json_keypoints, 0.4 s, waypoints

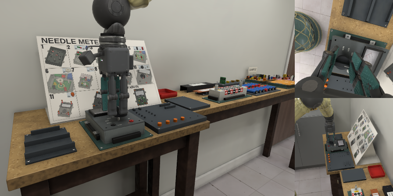R 634 -92 71, 0 0 -100, 94 -35 0, 37. Camera 268 216 219, 61 -75 -26, -77 -64 2
{"arm": {"points": [633.8, -92.4, 191.3, 607.3, -82.3, 71.3, 660.4, -101.8, 71.3]}}

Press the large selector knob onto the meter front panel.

{"arm": {"points": [634.8, -87.4, 189.0, 612.5, -80.2, 69.0, 657.3, -94.3, 69.0]}}
